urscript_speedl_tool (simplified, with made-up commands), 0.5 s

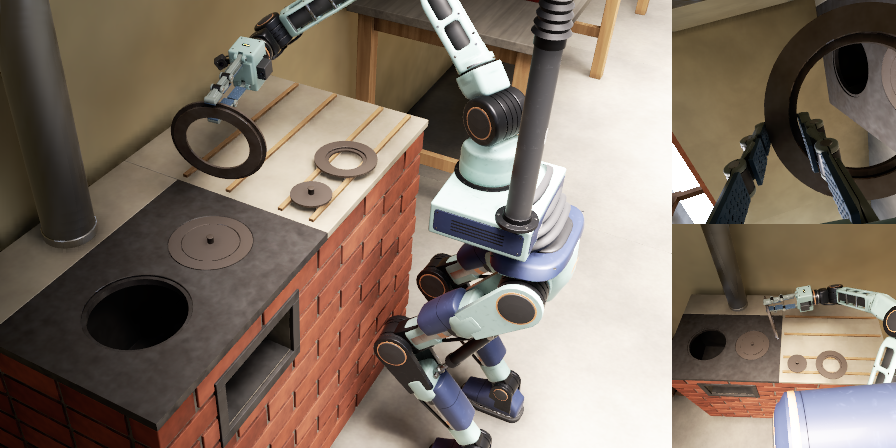R -232 859 1474, -37 15 -92, 6 99 13, 35. Base. Camera 1923, 1 62 79, 100 -1 0

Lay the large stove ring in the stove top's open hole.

speedl(in_tool([-0.031, 0.004, 0.068, 0.00, 0.00, 0.00]), a=5)
rq_move(208)
set_base([0.000, 0.000, 0.000])
